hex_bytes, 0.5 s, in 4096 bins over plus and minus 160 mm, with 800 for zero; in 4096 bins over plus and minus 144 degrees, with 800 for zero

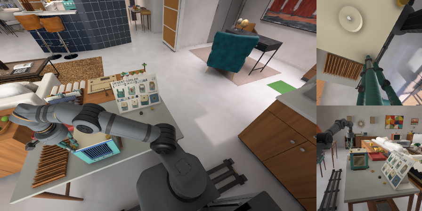R -477 631 257, 0 100 0, 100 0 -3, 25. Base. Camera 873, 0 74 67, 100 0 0

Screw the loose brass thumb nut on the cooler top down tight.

7FD803801801800B50FF8800800800
